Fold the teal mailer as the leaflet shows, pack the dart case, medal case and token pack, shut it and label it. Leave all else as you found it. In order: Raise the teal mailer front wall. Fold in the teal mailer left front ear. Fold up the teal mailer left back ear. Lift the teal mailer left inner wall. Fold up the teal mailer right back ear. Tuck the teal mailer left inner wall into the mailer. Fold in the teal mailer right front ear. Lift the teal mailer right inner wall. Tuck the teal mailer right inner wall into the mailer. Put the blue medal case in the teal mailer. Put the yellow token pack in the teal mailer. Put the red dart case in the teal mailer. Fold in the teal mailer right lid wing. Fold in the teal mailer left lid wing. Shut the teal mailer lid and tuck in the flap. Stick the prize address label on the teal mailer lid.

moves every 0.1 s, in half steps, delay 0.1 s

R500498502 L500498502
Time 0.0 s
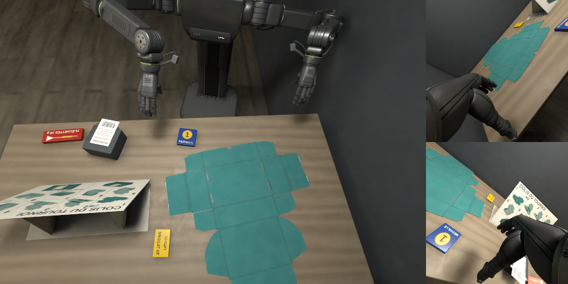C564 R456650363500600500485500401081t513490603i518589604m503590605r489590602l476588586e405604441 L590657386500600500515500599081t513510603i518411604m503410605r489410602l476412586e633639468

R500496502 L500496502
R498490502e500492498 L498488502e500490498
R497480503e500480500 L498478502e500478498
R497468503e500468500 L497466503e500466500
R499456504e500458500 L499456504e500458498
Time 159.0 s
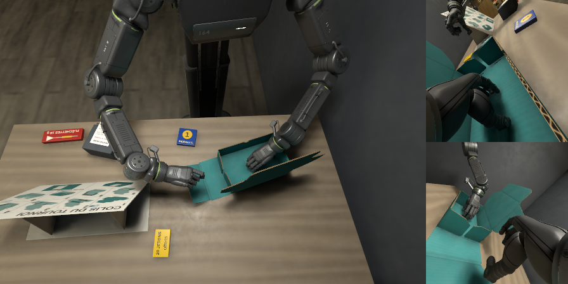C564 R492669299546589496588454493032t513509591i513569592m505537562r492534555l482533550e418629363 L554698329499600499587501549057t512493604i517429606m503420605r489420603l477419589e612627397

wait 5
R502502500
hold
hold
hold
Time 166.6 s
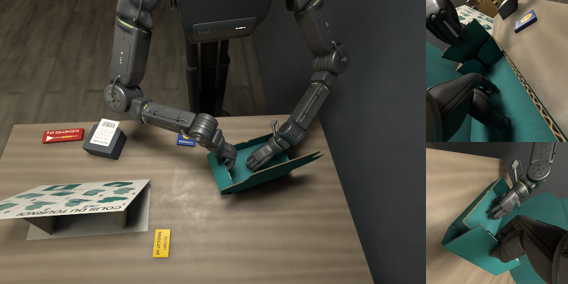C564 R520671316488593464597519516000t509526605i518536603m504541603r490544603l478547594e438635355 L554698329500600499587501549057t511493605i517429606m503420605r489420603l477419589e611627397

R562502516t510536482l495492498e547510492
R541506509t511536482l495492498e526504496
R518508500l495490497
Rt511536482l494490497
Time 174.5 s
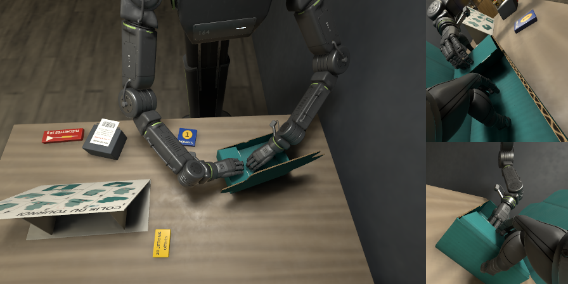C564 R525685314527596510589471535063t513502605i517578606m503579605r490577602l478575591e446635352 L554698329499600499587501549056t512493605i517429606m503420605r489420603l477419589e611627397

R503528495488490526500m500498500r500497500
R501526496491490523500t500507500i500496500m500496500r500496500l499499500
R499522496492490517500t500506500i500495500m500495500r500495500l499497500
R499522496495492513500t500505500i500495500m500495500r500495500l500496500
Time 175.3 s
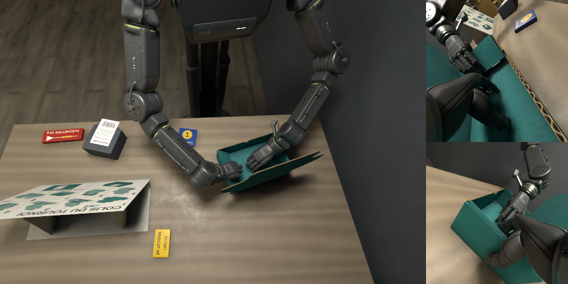C564 R524693312507600504589492545041t513516604i517569605m503570605r490567602l477568592e452633348 L554698329500600499587501549056t512493605i517429606m503420605r489420603l477419589e611627397

R494518499t500505500i500495500m500496500r500496500l500497500
R494516499500500498500t500505500i500495500m500496500r500496500l500496500
R496512499t500505500i500494500m500496500
R496508499t500507499i500493500m500496500r500496500l500496500
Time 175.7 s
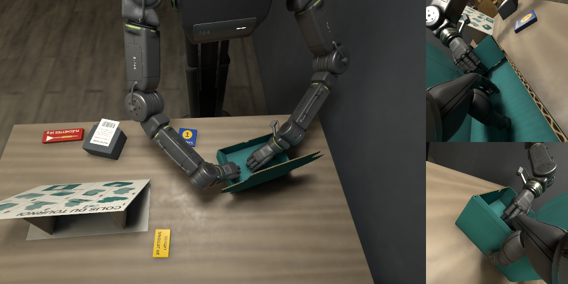C564 R523695312508600503588492546032t513521604i517566605m504565605r490563602l477564592e452633348 L554698329500600499587501549056t512493605i517429606m503420605r489420603l477419589e611627396

R496508499t501508498i500492499m500496499
Rt501509498i500492499m500495499r500496500l500497500
R496506499t501510497i500491498m500495499r500497499l500497500
Rt501510498i500491499r500497499
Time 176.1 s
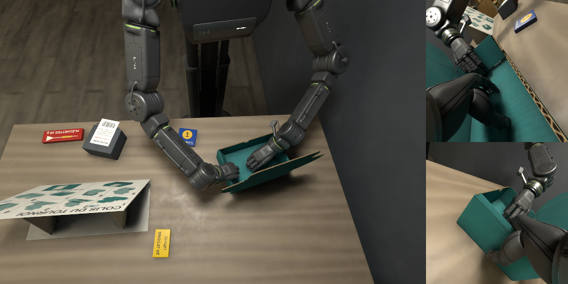C564 R522695312508600503588492546026t513524603i517563605m503562605r490560602l477560592e452633348 L554698329500600499587501549056t512493605i517429606m503420605r489420603l477419589e611627396

R497504497t501511497i500490498m500496499r500497499
Rt502512497m500495499
R497502497t502513496i500489498l500499500
R496500499t502513496i500488498m500494499r500497499
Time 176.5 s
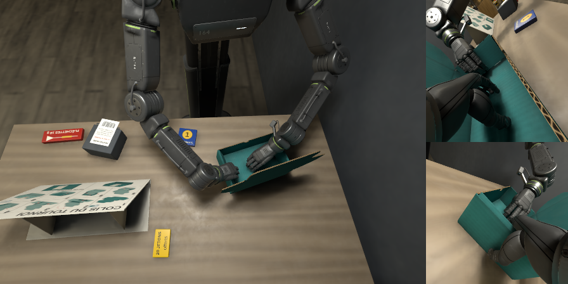C564 R522696312508600503588492546023t513526603i517562605m503561605r490559602l477559592e452633348 L554698329500600499587501549056t512493605i517429606m503420605r489420603l477419589e611627396

R496500499t502514496i500487498l500499500
R496500499t502515495i500486497m500493498r500497499l500499500
Rt502516495i500486497m500493498l499498500
Rt503517494i500485496m500492498
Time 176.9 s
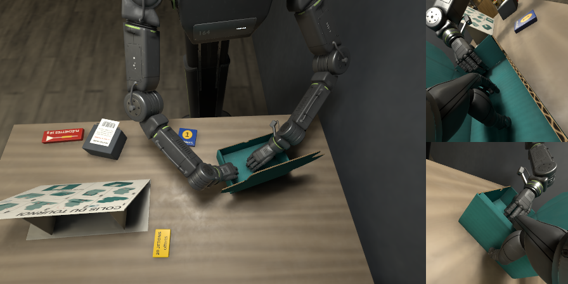C564 R521696312507600503588492546019t512528603i518561605m503560605r490558602l477558592e451633348 L554698329499600500587501549056t512493605i518429606m503420605r489420603l477419589e611627397

Rt503518494i500484496r500497500l500498500
Rt503519493i499483496m501492498l500498500
R500498500t503520492i499483495m501491497r500497500
Rt503521491i499482495m500491497r500496499l500498500
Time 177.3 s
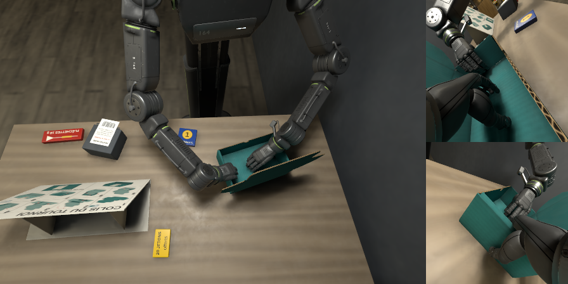C564 R521696312507600503588492546016t512530603i517559606m504558605r489556602l477555592e451633349 L554698329499600500587501549056t512493605i518429606m503420605r489420603l477419589e611627397

Rt504522490i500482494m500491497
Rt504524490i500481494m500491497r500496499
Rt504525489m500491497l500499500
hold
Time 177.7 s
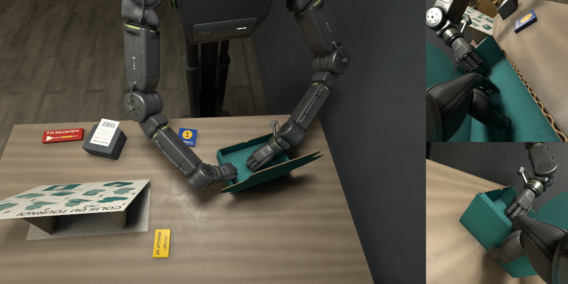C564 R521696312507600503588492546014t512530603i518557605m503556605r489554602l477554592e451633348 L554698329499600500587501549056t512493605i518429606m503420605r489420603l477419589e612627397

hold
hold
R502500500504500501500t504522490i499484494m501492497l500499500
R502500500508500502500t503517493i499486496m501494498
R502502500510502502500t503514495i499488496r501498500
